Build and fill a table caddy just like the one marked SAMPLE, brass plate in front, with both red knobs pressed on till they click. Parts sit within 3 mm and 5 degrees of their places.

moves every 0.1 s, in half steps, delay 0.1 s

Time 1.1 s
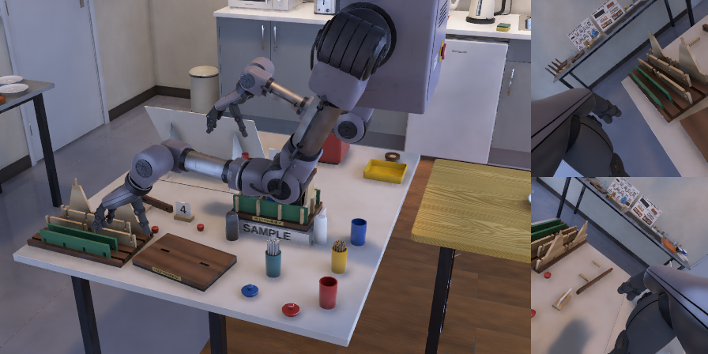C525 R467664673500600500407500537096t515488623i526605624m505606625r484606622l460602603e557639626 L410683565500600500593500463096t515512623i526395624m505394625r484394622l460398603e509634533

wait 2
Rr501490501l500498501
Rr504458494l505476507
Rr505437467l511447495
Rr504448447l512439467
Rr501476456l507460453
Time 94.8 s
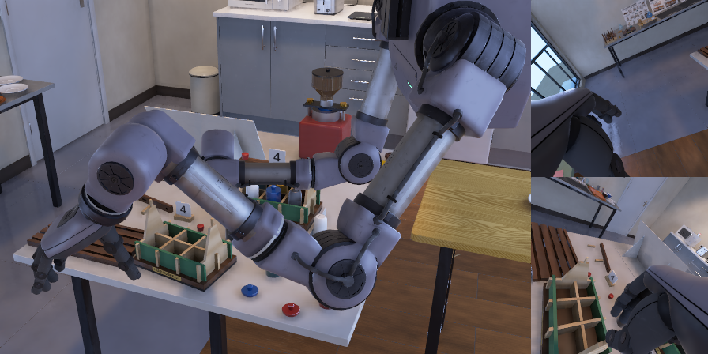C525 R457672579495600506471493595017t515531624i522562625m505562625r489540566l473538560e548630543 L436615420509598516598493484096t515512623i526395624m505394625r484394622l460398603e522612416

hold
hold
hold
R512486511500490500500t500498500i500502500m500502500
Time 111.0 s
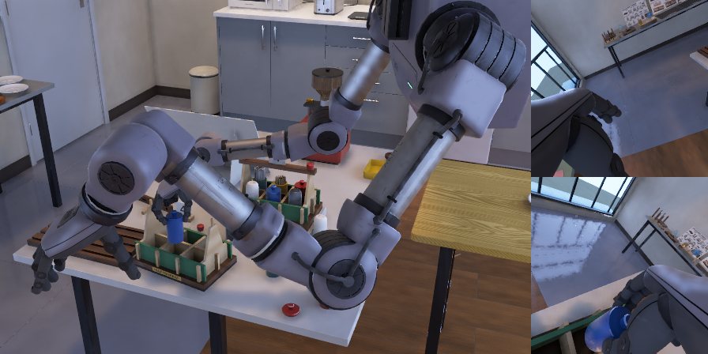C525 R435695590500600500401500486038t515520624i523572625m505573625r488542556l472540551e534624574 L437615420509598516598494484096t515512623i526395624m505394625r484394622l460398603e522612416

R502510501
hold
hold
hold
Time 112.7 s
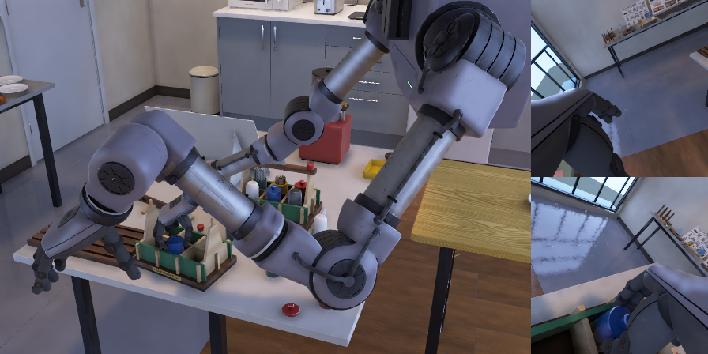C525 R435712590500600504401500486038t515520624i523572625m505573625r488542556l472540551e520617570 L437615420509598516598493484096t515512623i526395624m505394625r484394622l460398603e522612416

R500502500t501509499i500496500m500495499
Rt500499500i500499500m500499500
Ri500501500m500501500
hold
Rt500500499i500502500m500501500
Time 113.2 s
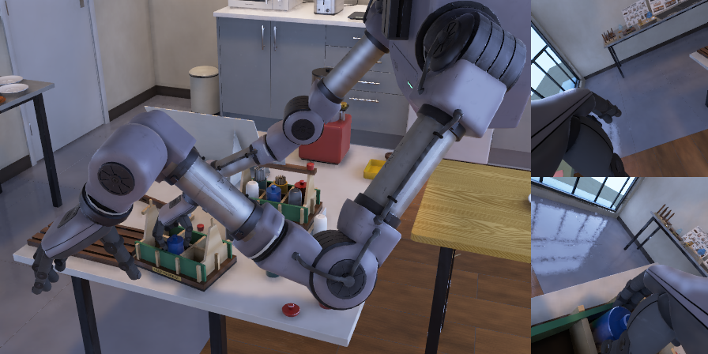C525 R435712590500600504401500486041t515518624i523573625m505574625r488542556l472540551e520616570 L437615420509598516598493484096t515512623i526395624m505394625r484394622l460398603e522612416

Rt500499500m500501500
Rt500495500i500505500m500505500
Ri500505500m500506499r500499505l500499504
Rt500497500m500504500l501498505
Ri500502500m500501500r500499505l500498507
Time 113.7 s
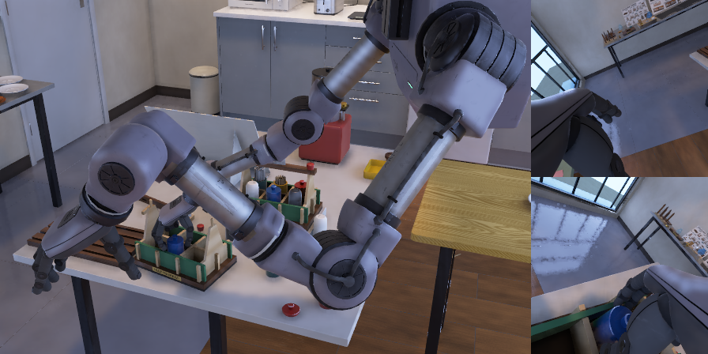C525 R435713590500600504401500486050t515514624i523578625m505580625r488541558l473539553e520616570 L437615420509598516598493484096t515512623i526395624m505394625r484394622l460398603e522612416

R501488498t500505500i500496500m500495500r500499506l500499506
R500466496500498500500t500509500i499492500m500492500r500499505
R509454478500492500500t500512500i499489500m500489500
R519450449500482500500t500501500i500501500m500499500
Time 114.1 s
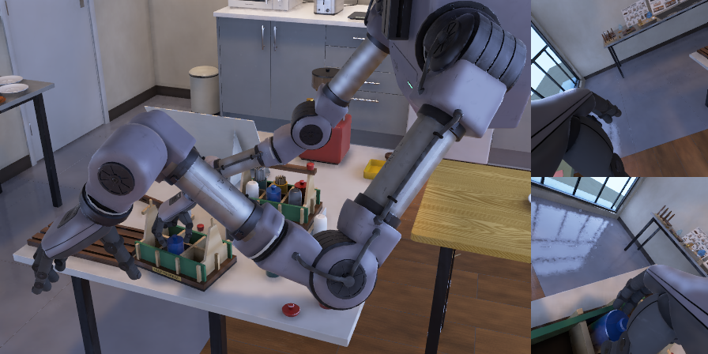C525 R435708589500600505401501484040t515519624i523573625m505575625r489540565l473538560e524619570 L437615420509598516598493484096t515512623i526395624m505394625r484394622l460398603e522612416

R533460423500476500500t501507499i500497500m500496499r500500499l500500498
R543474412498472499500t501514497i500494499m500494498r500500497
R550486411498470499500t500502500i500496500m500496500r500500501l500499500
R558492413498468499500i500501500m500501501l500500501
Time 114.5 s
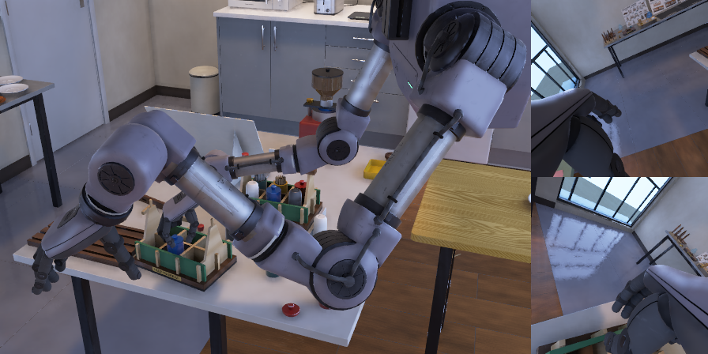C525 R443700573499600505406501467022t516530623i522567625m505568624r489540564l473538558e539627566 L437615420509598516598493484096t515512623i526395624m505394625r484394622l460398603e522612416

R569500419496468498500t500501500i500498500m500499500r500500501l500501500
R574506426496466498500t500498501i500500501m500499501r500500501l500501500
R580510431496466498500t500502500i500499500m500498500r500500499
R586512438498466499500t500508498i500496499m500495499r500500498l500500499
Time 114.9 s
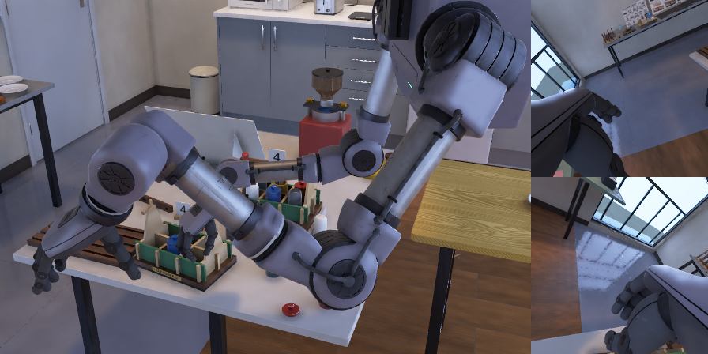C525 R458700556499600504416501445025t515528624i522567625m505568625r489540566l473538559e552632558 L437615420509598516598493484096t515512623i526395624m505394625r484394622l460398603e522612416

R590516447498466499500t500499500i500500499m500499500r500500501l500500501
R594520458496466498500i500501500m500501500r500500501
R596524466496466498500
R599526474496466498500
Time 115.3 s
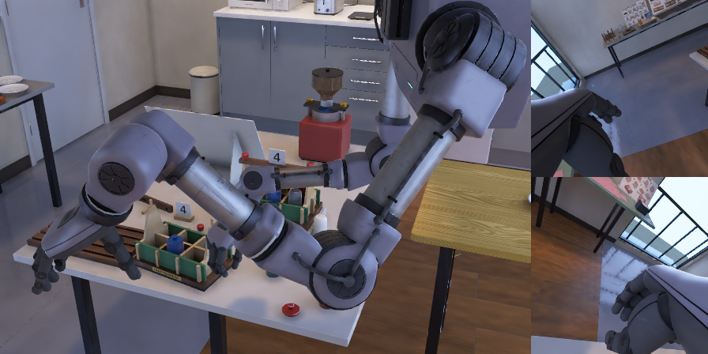C525 R477704546498600502432500427024t515528624i522567625m505567625r489540566l473538560e567633554 L437615420509598516598493484096t515512623i526395624m505394625r484394622l460398603e522612416

R601530483496468498500
R598536492499470497500
R592542500499472497500
R583550505498474499500
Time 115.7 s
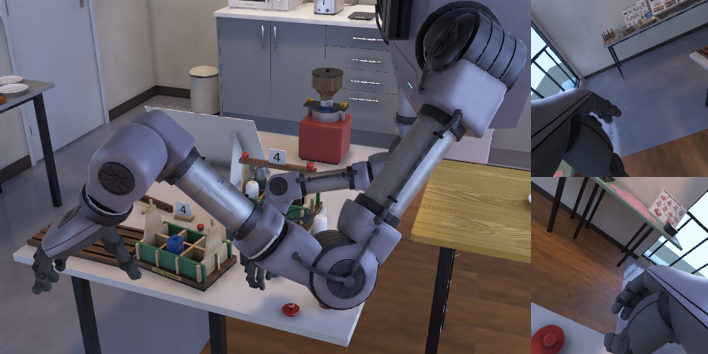C525 R499711543499600501451500413026t515527624i522568625m505567625r489540566l473538560e581633554 L437615420509598516598493484096t515512623i526395624m505394625r484394622l460398603e522612416

R561550509498480499500
R533546506499488497500
R510532503500494500500
R500514500500498500500
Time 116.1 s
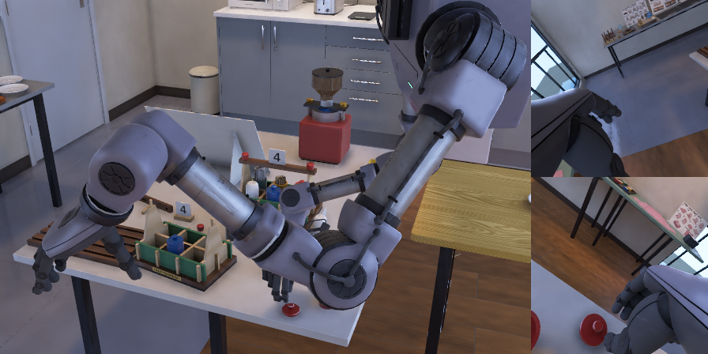C525 R509721544500600500463500407026t515527624i522568625m505567625r489540566l473538560e585632557 L437615420509598516598493484096t515512623i526395624m505394625r484394622l460398603e522612416

hold
hold
hold
R512512495
R520524492
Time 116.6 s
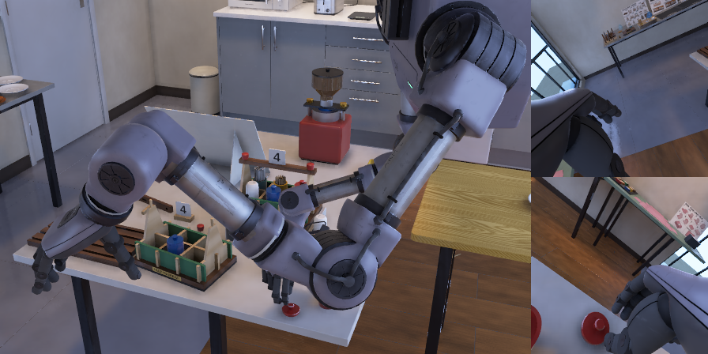C525 R509722544500600500463500407026t515527624i522568625m505567625r489540566l473538560e584632557 L437615420509598516598493484096t515512623i526395624m505394625r484394622l460398603e522612416

R519532494
R508532497
R503520499
hold
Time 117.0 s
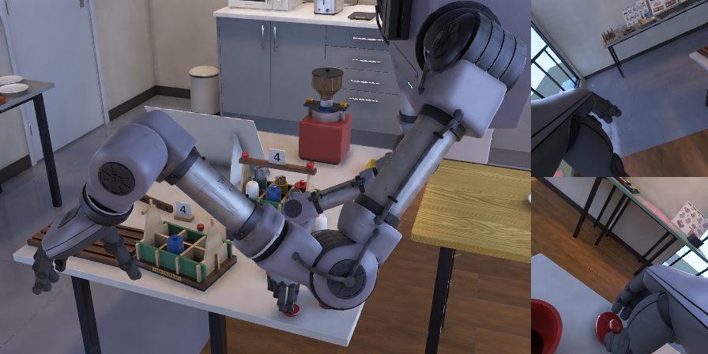C525 R513728543500600500463500407026t515527624i522568625m505567625r489540566l473538560e583632557 L437615420509598516598493484096t515512623i526395624m505394625r484394622l460398603e522612416

hold
Rt500501500m500499500
Rt500504500i500496500m500496500
hold
